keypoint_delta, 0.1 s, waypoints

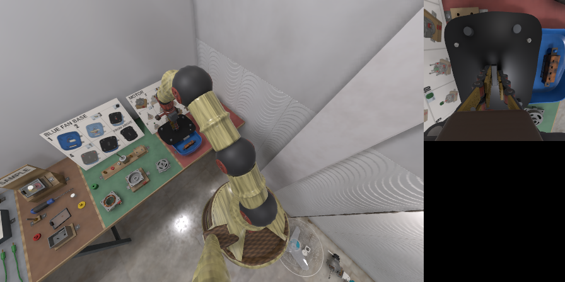R -248 809 574, 0 100 0, 66 0 -75, 14. Camera 1704, 0 87 50, 100 0 0

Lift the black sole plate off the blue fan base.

R501499499485501518513501485
